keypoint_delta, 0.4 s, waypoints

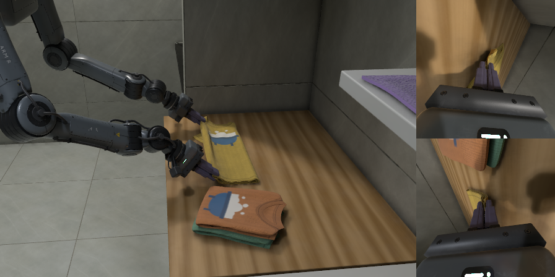R 18 651 1055, 79 60 9, -60 80 -7, 7. L -24 651 1441, 79 60 9, 60 -80 7, 6. Base. Camera 1484, 0 45 89, 100 0 0

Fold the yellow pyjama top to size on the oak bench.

R488506499503497500498504500 L488506499498503499504496500 B500500500
